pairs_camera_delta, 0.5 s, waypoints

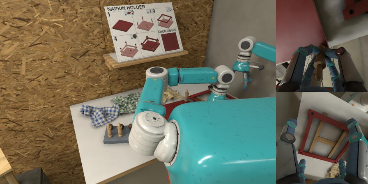R 556 -54 964, 4 88 48, -100 6 -3, 126, tips 0 -73 123, 72 0 123, 0 72 123, -72 0 123. L 368 114 841, -1 88 47, 69 -34 64, 14, tips 0 11 122, 15 0 122, 0 -16 122, -13 0 122. Base. Camera 603, -4 -87 -49

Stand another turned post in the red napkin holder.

R: position x=+0 y=+0 z=+0 thumb thumb_x=+0 thumb_y=+0 thumb_z=+0 | L: position x=+1 y=+13 z=+7 rotation rx=-0.1 ry=+0.0 rz=+0.2 grip=-14 thumb thumb_x=+0 thumb_y=-34 thumb_z=-32 index index_x=-43 index_y=-2 index_z=-48 middle middle_x=-1 middle_y=+44 middle_z=-49 ring ring_x=+43 ring_y=-2 ring_z=-48 | base forward=+0 left=+0 turn_left=+0.0
